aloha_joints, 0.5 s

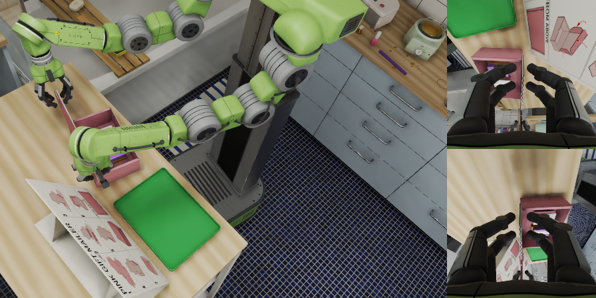R joints 12 15 57 41 127 158 -69, 578 -242 1019, -2 25 -97, -100 8 4, 18, tips 19 -17 146, 18 17 146, -18 17 147, -18 -18 146. L joints -9 23 56 29 143 138 -43, 602 48 1021, -6 -25 -97, 100 -8 -4, 17, tips 18 16 146, 18 -16 146, -18 -18 146, -18 16 147. Torso joints 771. Base. Camera 778 657 2157, -41 -35 -84, -80 58 15
[-0.161, 0.409, 0.974, 0.499, 2.490, 2.417, -0.757, 0.13, 0.018, 0.016, 0.146, 0.018, -0.016, 0.146, -0.018, -0.018, 0.146, -0.018, 0.016, 0.147, 0.214, 0.268, 0.987, 0.722, 2.220, 2.756, -1.211, 0.14, 0.019, -0.017, 0.146, 0.018, 0.017, 0.146, -0.018, 0.017, 0.147, -0.018, -0.018, 0.146, 0.771, 0.000, 0.000, 0.000]

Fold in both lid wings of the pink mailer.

[-0.164, 0.403, 0.977, 0.504, 2.491, 2.418, -0.753, 0.01, 0.018, 0.009, 0.146, 0.018, -0.007, 0.147, -0.018, -0.011, 0.146, -0.018, 0.007, 0.147, 0.211, 0.270, 0.985, 0.723, 2.222, 2.756, -1.208, 0.02, 0.019, -0.010, 0.146, 0.018, 0.008, 0.147, -0.018, 0.008, 0.147, -0.018, -0.011, 0.146, 0.771, 0.000, 0.000, 0.000]
